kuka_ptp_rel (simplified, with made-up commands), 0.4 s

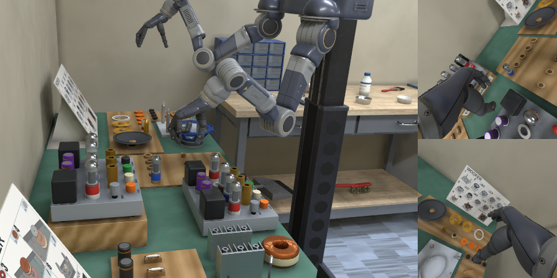R joints 11 63 23 89 -4 -115 -32, 540 -376 375, 0 0 -100, 100 0 0, 96, tips 15 -12 123, 21 106 124, 4 106 125, -13 107 122, -28 104 102. L joints 25 32 5 89 27 -97 -45, 522 337 188, 1 0 -100, -91 42 -1, 41, tips 15 -19 124, 24 -75 125, 6 -75 125, -10 -40 66, -21 -39 59. Torso joints 694. Base. Camera 774 1480 595, -25 -91 -33, -97 25 6

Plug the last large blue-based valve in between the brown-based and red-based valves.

R: PTP_REL {A1 -0.01, A2 0.00, A3 0.00, A4 0.08, A5 0.00, A6 -0.06, A7 0.00}
L: PTP_REL {A1 -9.76, A2 1.07, A3 -3.98, A4 -4.31, A5 -5.97, A6 8.82, A7 12.15}
L: GRIP(41.3)
